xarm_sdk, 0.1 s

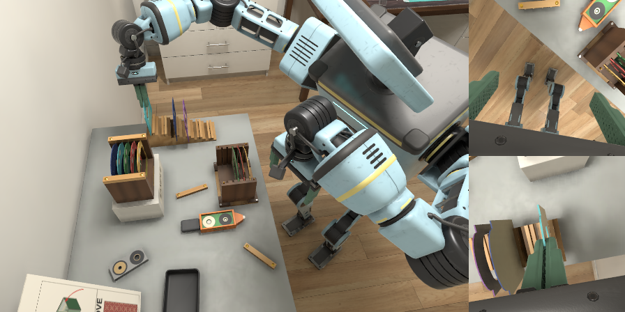R 575 -482 189, 13 27 -95, 89 -46 -1, 1. L 429 31 259, 0 0 -100, 0 -100 0, 110. Base. Camera 760 246 860, -36 -47 -81, -81 59 1
right.set_servo_cartesian([574.9, -481.8, 188.9, -179.4, -17.6, 62.2])
right.set_gripper_position(9)
left.set_servo_cartesian([429.0, 30.6, 259.3, -180.0, 0.0, 0.1])
left.set_gripper_position(850)
base.move(0.0, 0.0, 0.0)

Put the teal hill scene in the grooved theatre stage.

right.set_servo_cartesian([575.0, -482.0, 222.1, -179.5, -17.6, 62.4])
right.set_gripper_position(0)
left.set_servo_cartesian([429.0, 30.7, 259.3, -180.0, 0.0, 0.1])
base.move(0.2, 0.1, 0.0)
